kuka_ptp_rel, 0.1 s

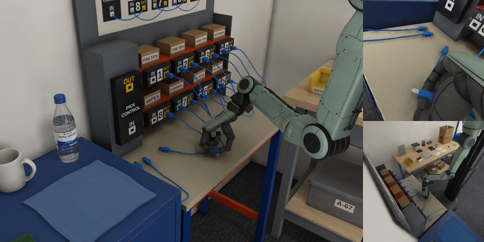R joints 17 1 98 35 -93 -47, 468 20 17, -27 17 -95, 75 65 -10, 0, tips 22 41 127, 25 68 130, 8 52 84, -14 48 75. Torso joints 735. Base. Camera -176 830 714, 63 -61 -48, -69 -72 2

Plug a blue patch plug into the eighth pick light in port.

PTP_REL {A1 -0.79, A2 0.03, A3 0.55, A4 -1.17, A5 -0.53, A6 3.96}
GRIP(0.0)
SET_thumb({thumb_x 0.4, thumb_y 1.9, thumb_z -0.8})
SET_index({index_x 0.8, index_y -1.5, index_z -0.8})
SET_middle({middle_x 0.0, middle_y 0.0, middle_z -1.8})
SET_ring({ring_x 0.0, ring_y 0.5, ring_z -1.7})
